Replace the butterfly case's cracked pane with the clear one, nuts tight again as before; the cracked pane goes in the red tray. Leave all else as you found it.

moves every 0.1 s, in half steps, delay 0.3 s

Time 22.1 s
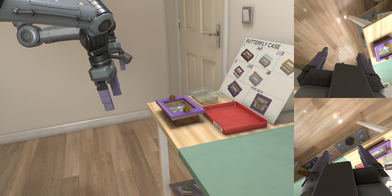C521 R465578450513599509514489598094e416495382 L453578557506598480589486457094e366527549

hold
B502498500
B509492501
B518484501
B526476501
B533469502
B539464503
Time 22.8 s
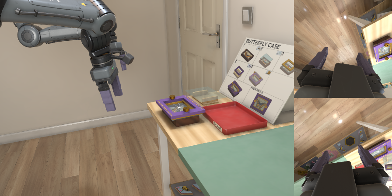C521 R467578449513599510514489598094e418495381 L455578556506598480589486457094e367527548

B543460503
B546457503
B547457503
B546458503
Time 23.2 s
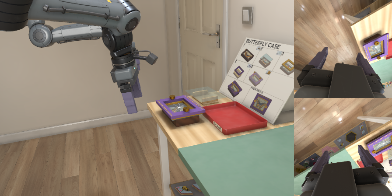C521 R486578439513599510513489599094e436495372 L473578546507598480590485458094e383527539

B544459503
B540463503
B535468502
B528474502
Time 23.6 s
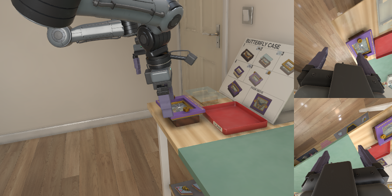C521 R511577427513599510512489599094e461495359 L497578534507598481590485459094e407527526

B520481501
B512489501
hold
hold
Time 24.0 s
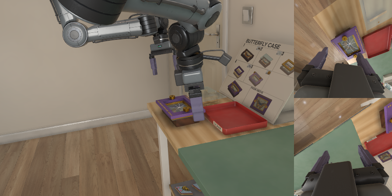C521 R529577418513599510511489599094e481495349 L515578525507598480590485459094e426527516

hold
hold
hold
hold
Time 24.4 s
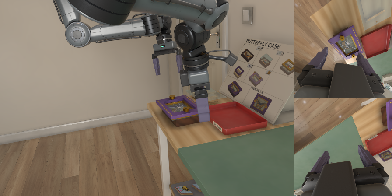C521 R531578417513599510511489599094e485495348 L517578524507598481590486459094e430527514

hold
R500506500 L500506500
R500518500e500518500 L500518500e500518500
R500534500e500536500 L500534500e500536502
R500546500e500544500 L498548500e500544498
R500552500e498544502 L500552500e501540492
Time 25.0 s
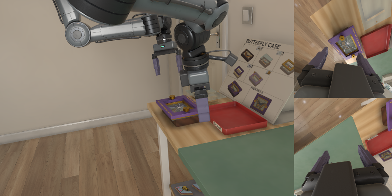C521 R531578417513599510511489599094e485495348 L517578524507598481590486459094e430527514

R500546500e498542500 L500544500e501540496
R498540500e500540500 L500538500e500540502
R500538500e500540500 L500538500e500540502
R500540500e500540500 L500540500e500540500
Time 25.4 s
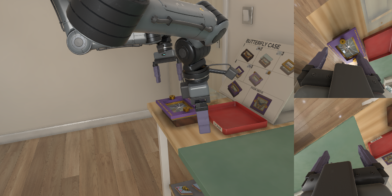C521 R531588417513599510511489599094e484504348 L517588524507598480590485459094e430535513

R500536500e500538500 L500538500e500540502
R500526500e502536498 L500528500e499542508
Le498526510
hold
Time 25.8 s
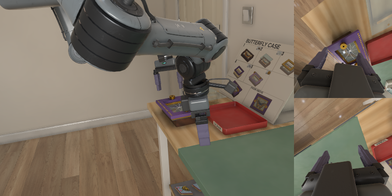C521 R531597417513599510511489599094e484513348 L517597524507598481590486459094e430544513

R502500500
hold
hold
R500502500505546505460 L500502500504546491460
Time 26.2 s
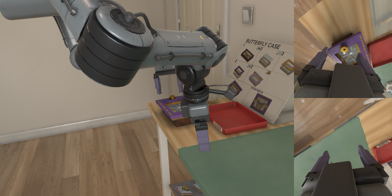C521 R531600417513599510511489599094e485517348 L517600524507598481590486459094e430550514

R500500500513590508460 L500502500507590483460
R498500500514606511460 L498500500508604479460
R500500500514608511460 L498500500506606479500
R500500500514608511466 L500500500508606479460
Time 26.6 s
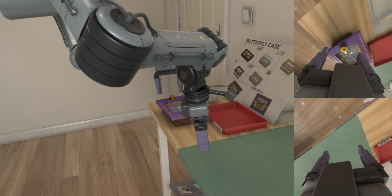C521 R531600417513599510516488598094e484518348 L517600524507598481588485455094e429550513

R500500500514608511500 L500502500509598481465
R500500500512608510500e497506506 L502504502510566490500
R500502500514606513500 L504504503514530499500
R504500501514606511500e502500500 L508504503519516505500
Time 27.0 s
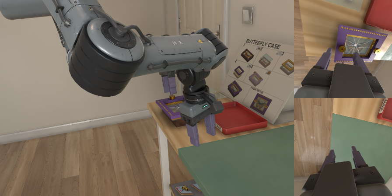C521 R531600417513599510587484546054e481522349 L517600524507598481516480403063e427550510

R498502500514608511500 L506508501523514508500
R500498500514608511500e502498498 L506506503519512505500
R499500506512600510500e508498503 L504504503511508504500
R501500527507570507500e521502520
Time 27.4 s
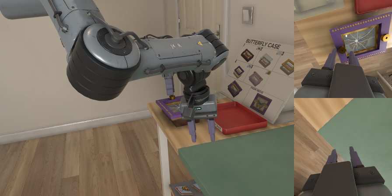C521 R531600417513599510594491466042e480523350 L517601524503599490482490402043e426550516

R498502555503540507500e540506538 L502500500502500500500
R496502582501528508500e561506559
R495504599500530510500e571504580
R496502605499532508500e571500590
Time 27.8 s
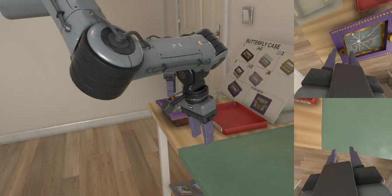C521 R531600419513599509550501413042e481524352 L518602524500600500476500403043e428550523

R493502606499534508500e570494598
R493502606499534508500e565486601
R496502605499534508500e558478606
R496502605497534508500e551472611
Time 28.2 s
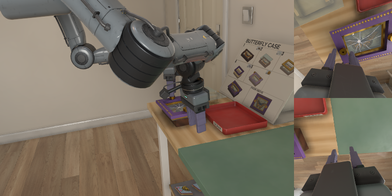C521 R530601440509599507528504404042e496524368 L518602525500600500476500403043e428550523

R496504605497534508500e537478614
R496502605497534506500e514490614
R493502598497532506500e499496609
R495502576497524504500
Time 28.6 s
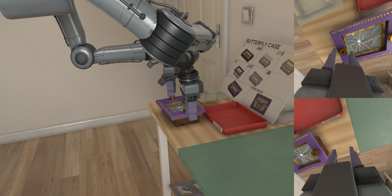C521 R529601463504600503502503400042e509520391 L518602524500600500476500403043e428550523

R497502552500516502500
R500500524500508502500
hold
R500500500
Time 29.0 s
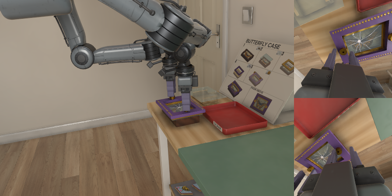C521 R529602484501600500479500402042e511518415 L518602525500600500476500403043e428550523

hold
hold
hold
R500496500 L500496500
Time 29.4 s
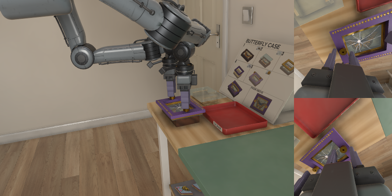C521 R528602487500600500476500403042e510518419 L518602524500600500476500403043e428550523

R500486500e500486498 L500486500e500488500
R502480500e500478498 L500480500e500478500
R502484500e500482500 L500484500e500480500
hold
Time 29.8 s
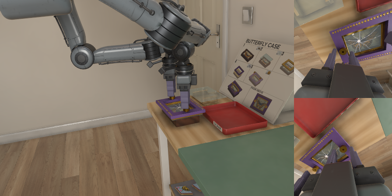C521 R528602487500600500476500403042e510518418 L518602524500600500476500403043e428550523

hold
hold
hold
R502520498 L502520500
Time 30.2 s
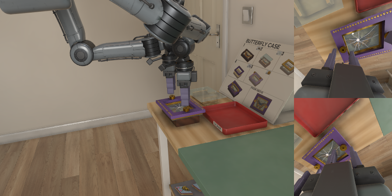C521 R528599487500600500476500403042e510514418 L518599524500600500476500403043e428547523

R503538496 L502540500
R498540498 L500540500
R498530500 L500528500
R500514500 L502514500
R502504500500500498500
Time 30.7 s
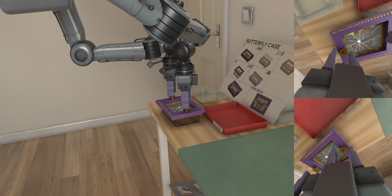C521 R529603486500600500476500403042e509516419 L518603524500600500476500403043e428547523

L500500500
R500500500500500500460 L500500500500500498460
R498500500500500500460 L500500500500500498460
R500498500500500500460 L500500500500500500460
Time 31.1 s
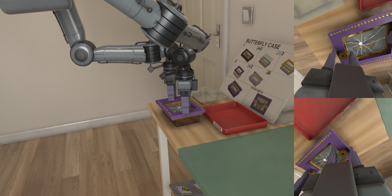C521 R529607486500600500476500403042e508517419 L518607524500600500476500403043e429547522

hold
R500500500500500500466 L500500500500500500463
R500500500
hold
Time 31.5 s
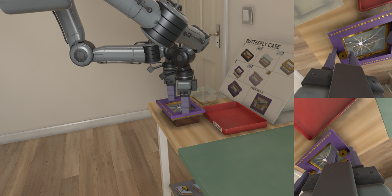C521 R529607486500600500476500403033e508517419 L518607524500600500476500403037e428547522

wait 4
R500500500500490500500 L500500500500492500500
R500500500500478500500 L500500500500480500500
R500500500500468500500 L500500500500466500500
R500500500500456500500 L500500500500456500500
